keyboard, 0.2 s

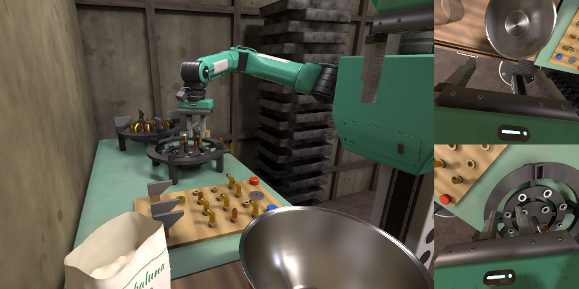R -73 243 835, 0 100 1, -97 -1 22, 33. L 227 43 282, 0 100 0, -40 0 92, 110. Base. Camera 420, 0 32 95, 100 0 0

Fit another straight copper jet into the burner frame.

R> d5 f15 s45
